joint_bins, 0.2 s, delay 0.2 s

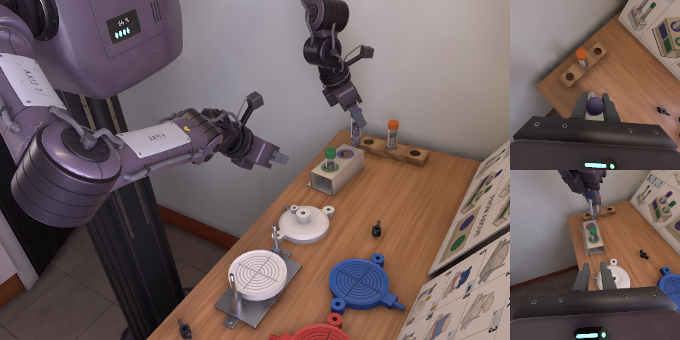R joints 67 23 -118 115 -5 -33 -109, 302 147 178, 22 72 -66, 96 -29 0, 20. L joints 68 84 -103 119 -48 -42 -26, 385 401 153, 33 27 -91, 63 -77 0, 26. Torso joints 903. Base. Camera 744 -539 737, -48 65 -58, 84 53 -11

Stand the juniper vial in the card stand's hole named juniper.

128 128 128 128 128 128 128 46 127 128 128 129 129 127 128 52 128 128 128 128
